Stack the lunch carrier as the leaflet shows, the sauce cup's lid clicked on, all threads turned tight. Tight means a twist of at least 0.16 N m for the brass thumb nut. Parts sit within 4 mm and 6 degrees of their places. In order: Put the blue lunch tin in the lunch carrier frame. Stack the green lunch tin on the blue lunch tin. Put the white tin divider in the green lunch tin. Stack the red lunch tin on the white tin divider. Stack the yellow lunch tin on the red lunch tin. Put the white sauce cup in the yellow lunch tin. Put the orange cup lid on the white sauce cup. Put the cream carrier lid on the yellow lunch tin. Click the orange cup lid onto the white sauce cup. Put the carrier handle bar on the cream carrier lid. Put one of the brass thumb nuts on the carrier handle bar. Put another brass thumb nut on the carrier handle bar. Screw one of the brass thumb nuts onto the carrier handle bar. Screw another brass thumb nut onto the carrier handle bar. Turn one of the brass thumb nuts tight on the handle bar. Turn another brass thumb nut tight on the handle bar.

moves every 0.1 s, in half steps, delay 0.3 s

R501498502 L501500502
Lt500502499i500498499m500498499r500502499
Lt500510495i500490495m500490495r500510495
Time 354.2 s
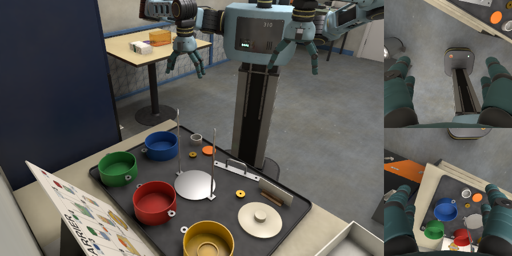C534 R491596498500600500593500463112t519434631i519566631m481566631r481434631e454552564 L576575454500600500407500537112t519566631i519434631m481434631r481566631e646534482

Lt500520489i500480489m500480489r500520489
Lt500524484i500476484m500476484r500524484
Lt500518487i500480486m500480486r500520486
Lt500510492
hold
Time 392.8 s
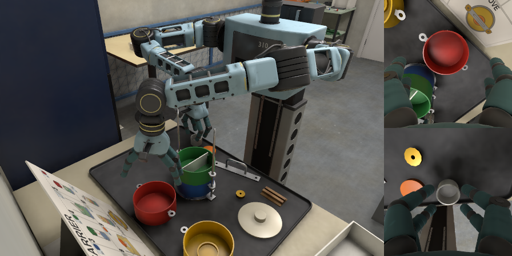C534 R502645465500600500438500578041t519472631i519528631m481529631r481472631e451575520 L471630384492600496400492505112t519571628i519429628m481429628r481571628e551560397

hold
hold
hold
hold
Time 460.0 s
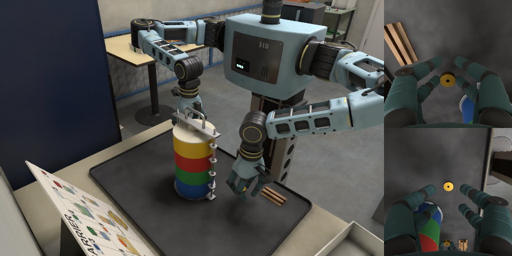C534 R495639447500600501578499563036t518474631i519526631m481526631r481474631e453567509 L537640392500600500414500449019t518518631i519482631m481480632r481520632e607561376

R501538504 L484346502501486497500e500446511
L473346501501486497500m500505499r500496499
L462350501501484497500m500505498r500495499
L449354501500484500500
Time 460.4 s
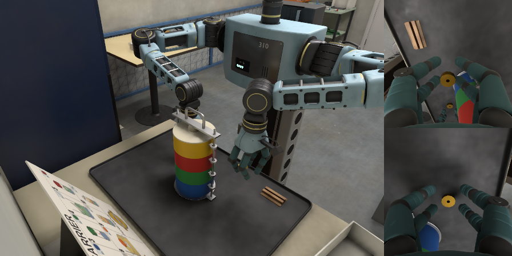C534 R496650448500600500578500562036t518474631i519526631m481526631r481474631e454574508 L535620392499600499418499443020t518518631i519482631m481480632r481520632e610553378

L435360502500484500500m500505498r500495498
L420374501500486500500m500506498r500494498
L411394500500486500500
L426446501r500494498e426466520
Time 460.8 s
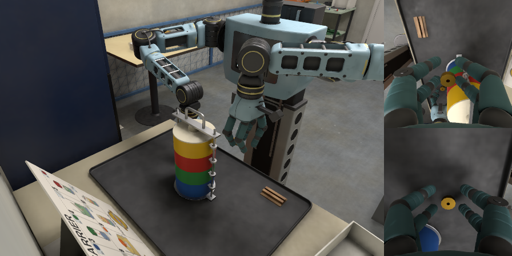C534 R496650448500600500578500562036t518474631i519526631m481526631r481474631e454574508 L528597392500600500423500436020t518518631i519482631m481480631r481520632e604545380

L451496500500492500500
L477520502
L492518501m500507498r500493498
hold
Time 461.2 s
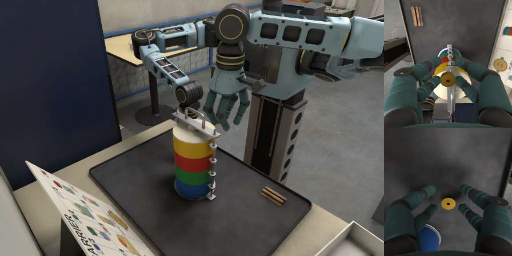C534 R495650448500600500578500562036t518474631i519526631m481526631r481474631e454574508 L516587392501600500427501432020t518518631i519482631m481481631r481519632e592539382

hold
Lr500493497
Lm500508497r500492497
hold
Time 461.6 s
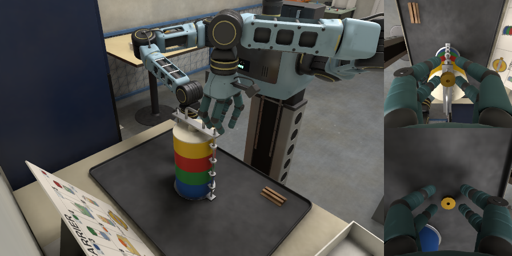C534 R496650448500600500578500562036t518474631i519526631m481526631r481474631e454574508 L515589391500600500428500431020t518518631i519482631m481481631r481519631e591539382

hold
R503508501 L503506503501500502500
R503516501 L501512504m500509498
R501520502 L501514504r500492498
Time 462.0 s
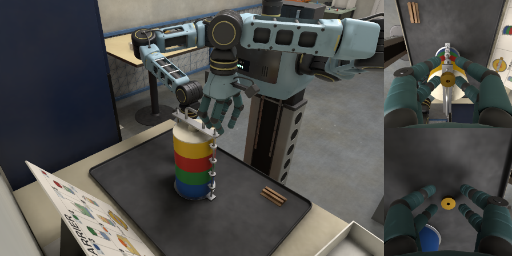C534 R496650448500600500578500562036t518474631i519526631m481526631r481474631e454574508 L515589391500600500428500431020t518518631i519482631m481481631r481519631e591539382

R501520502t500505500i500495500m500495500r500505500 L501514504501500502500
R501516502 L503510501m500509497r500491497
Rt500505500i500495500m500495500r500505500 Lm500509497
Rt500505500i500495500m500495500r500505500 L504502501m500509497
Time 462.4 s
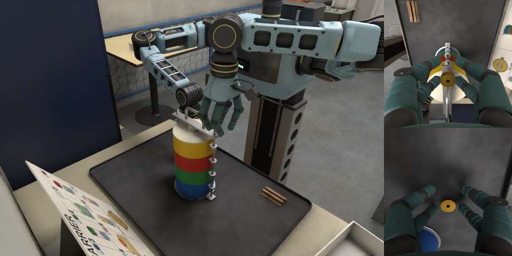C534 R496653448500600500578500562035t518475631i519525631m481525631r481475631e454575508 L515591392500600500428500431020t518518631i519482631m481481631r481519631e591540382

R501502502t500504499i500494499m500494499r500506499 Lr500490497
Rt500502500i500497500m500497500r500502500 L503502503m500509497
Rt500504499i500494498m500493498r500507498 L501502504
R501498502t500500501i500501500m500498500r500502500 L499500504r500489497
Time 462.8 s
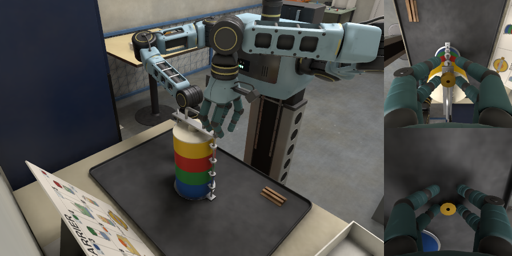C534 R496654448500600500578500562022t518481631i519519631m481520631r481480631e454576508 L515591392499600501428500431020t518518631i519482631m481482631r481520631e592540382

R501492502t500499500i500501500 L497498503
R501474502r500502500
R501450502 L498498501m500510497r500489497
R503416501499498498500m500497499r500503499 L499500498r500489497
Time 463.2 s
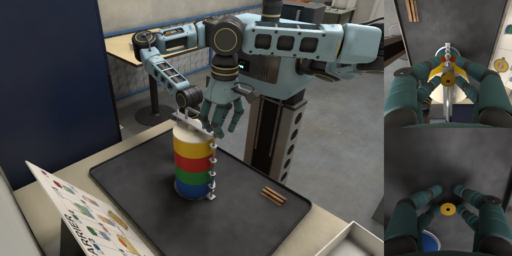C534 R496654448500600500578500562018t518483631i519517630m481520632r481480631e454576508 L515592392499600500428500431020t518518631i519482631m481481631r481519631e592541382

R501388502499496498500m500496499r500504499 L501500497
R499366498 L503502501r500489497
R497354497500494500500e501428508 Lm500512497
R494350489m500495498r500504499
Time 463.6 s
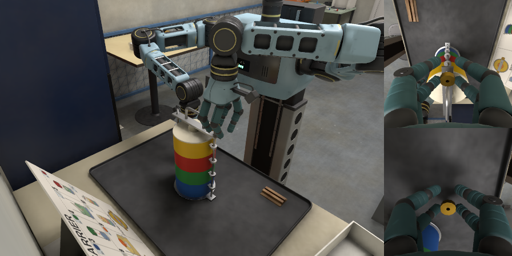C534 R496643448500600500578500563020t518482631i519518631m481520632r481480631e453571509 L515592392499600500428500431020t518518631i519482631m481480631r481518631e592541382

R491348482500494500500 Lm500512496
R485350471500494500500r500505499
R481352460 Lm500513496
R474360446502494499500m500495499 Lr500489496
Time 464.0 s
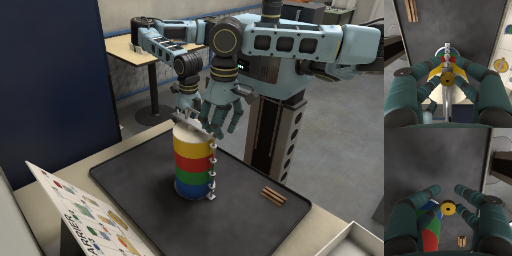C534 R495621446500600499576500565020t518482631i519518631m481519631r481480631e453560511 L515592392499600500428500431020t518518631i519482631m481480632r481518632e592541382

R467368433502494499500 Lm500513496
R463380420500494500500r500506498 Lm500513495
R458400413
R465446427498496501500m500494498
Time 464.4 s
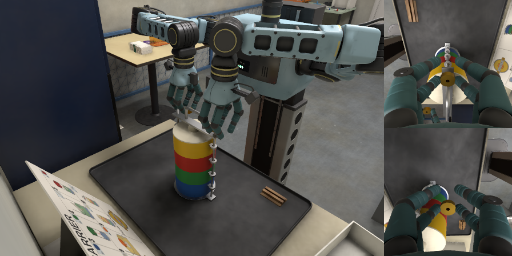C534 R491599438500600500574500567020t518482631i519518631m481519631r481481632e457552506 L515592392499600500428500431020t518518631i519482631m481481632r481519632e592541382

R475492449r500506498 Lm500513495
R486514473 Lr500488495
Rm500493498
Rr500507498 Lm500514495
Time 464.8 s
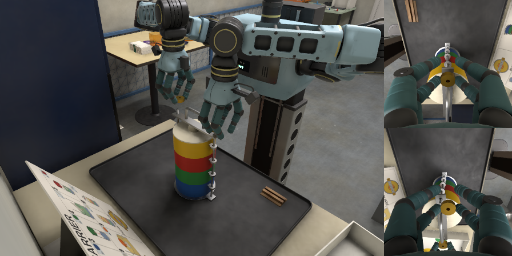C534 R485588426501600500572499569020t518482631i519518631m481519631r481481631e462548498 L515592391499600500428500431020t518518631i519482631m481481631r481519632e592541382

hold
hold
R500504500501500502500 L501502504
R501508497m500492498 L501506504
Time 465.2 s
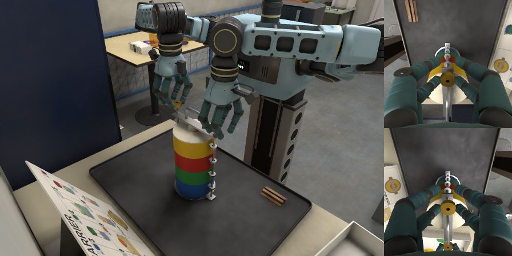C534 R484590425500600500572500569020t518482631i519518631m481519631r481481631e462548497 L515592392499600500428500431020t518518631i519482631m481481631r481519631e592541382

R501510497 L501508504m500515495
R502510499501500502500r500508497 L501508502
L501506502r500487496
R503504501 L501506502
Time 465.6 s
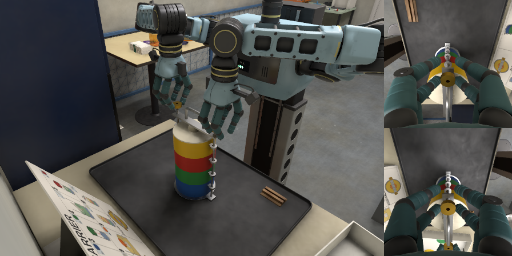C534 R484591424500600500572500569020t518482631i519518631m481519631r481481631e462549496 L515593392499600500428500431020t518518631i519482631m481481631r481519631e592541382

hold
R501502504
Rm500491497 Lm500515495
R500500506r500508497
